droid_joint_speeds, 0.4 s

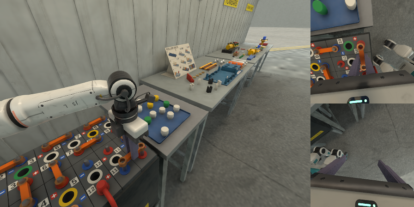R joints 33 111 -18 102 111 -102 5, 302 -527 208, 0 0 -100, 0 -100 0, 128. L joints 90 18 -83 93 -90 97 26, 444 33 76, 0 0 -100, -77 -64 0, 17. Torso joints 315. Base. Camera 158 -12 464, 83 -11 -54, -13 -99 0

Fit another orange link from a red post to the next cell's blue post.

[0.00, 0.00, 0.00, 0.00, 0.00, 0.00, 0.00, 0.00, -0.02, 0.01, -0.01, 0.01, -0.02, -0.03, -0.01, 1.00, 0.000, 0.000, 0.000, 0.000]
